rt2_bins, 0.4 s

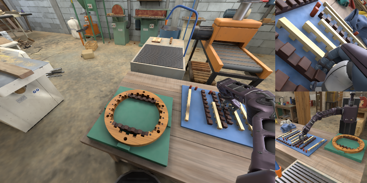R 507 -555 26, 0 0 -100, -31 -95 0, 18, tips 13 23 105, 20 55 105, 6 54 106, -8 34 55, -18 33 50. Base. Camera 133 -2 536, 71 1 -70, 2 -100 0

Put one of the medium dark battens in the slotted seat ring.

0 128 127 128 128 128 128 249 129 134 127 127 127 128 127 127 128 128 128 126 128 128 128 128 128 128
